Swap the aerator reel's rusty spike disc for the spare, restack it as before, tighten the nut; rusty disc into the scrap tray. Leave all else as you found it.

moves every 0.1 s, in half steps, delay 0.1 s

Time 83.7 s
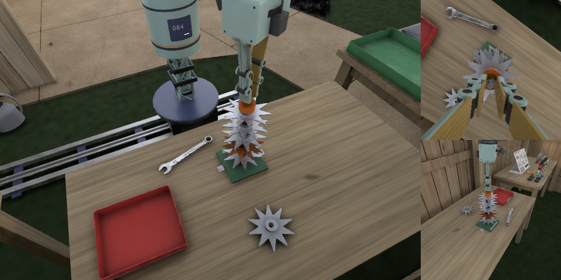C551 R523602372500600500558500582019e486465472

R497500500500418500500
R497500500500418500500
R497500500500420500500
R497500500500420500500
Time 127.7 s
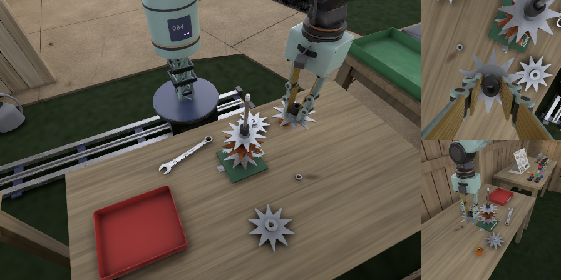C551 R563635385499600501435499576035e514486468

R514582505
R510580503
R507582502
R503580500
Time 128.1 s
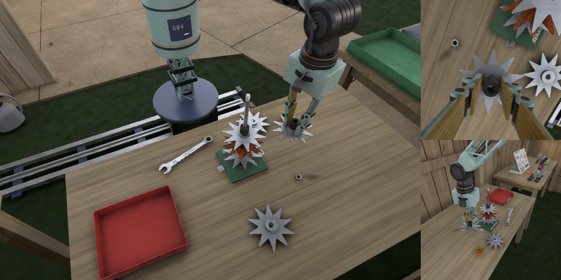C551 R565653386499600501435499576035e518497464

R500578500
R500566500
R500552500
R498534501
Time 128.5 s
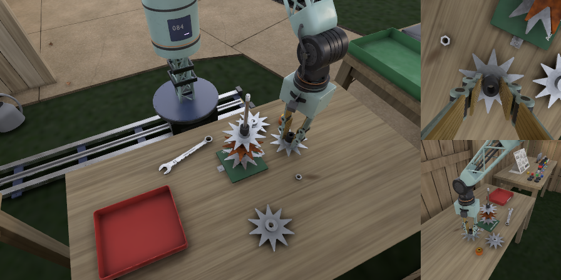C551 R566668386500600501435499576035e520505461

R500518500
R501506502
hold
hold
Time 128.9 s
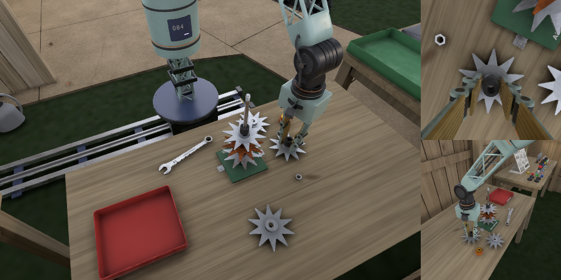C551 R566673386500600500435500576035e521508460

R500502500500500500523
hold
hold
hold
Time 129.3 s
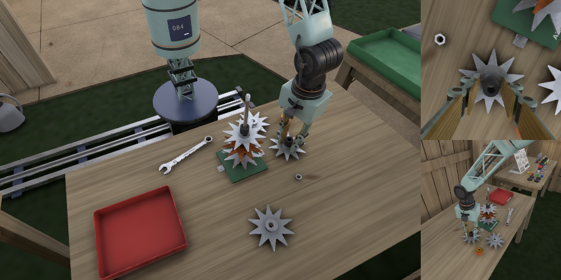C551 R566673386500600500435500576055e521508460

hold
hold
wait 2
R500482500
R497462500
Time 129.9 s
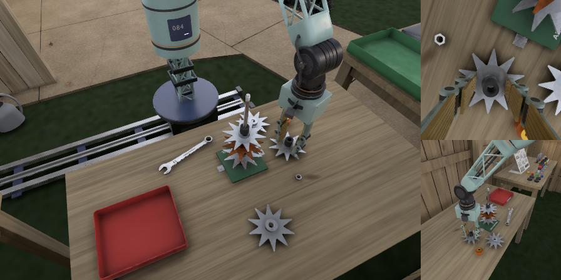C551 R566673386500600500435500576058e521508460

R488432497
R475412491
R460404488
R449406484
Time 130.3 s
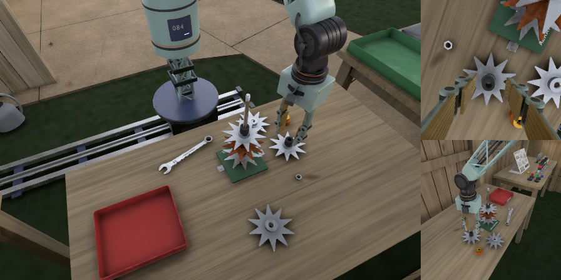C551 R562658385500600499435501576058e517498462

R440410481
R433412479
R429420477
R423426476
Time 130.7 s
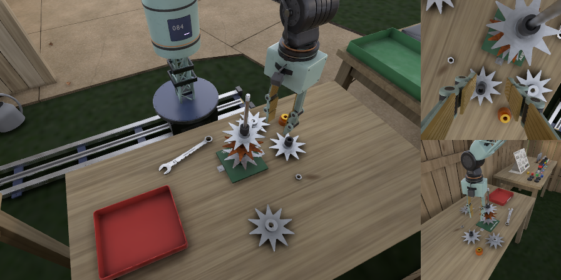C551 R549638380501600499435501576058e507485465

R418432473
R415444473
R422470475
R434494478
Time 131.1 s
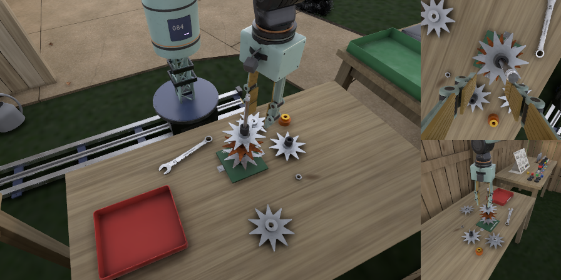C551 R531625375501600500435501576058e495476466

R458526485
R474550493
R489558496
R497554500
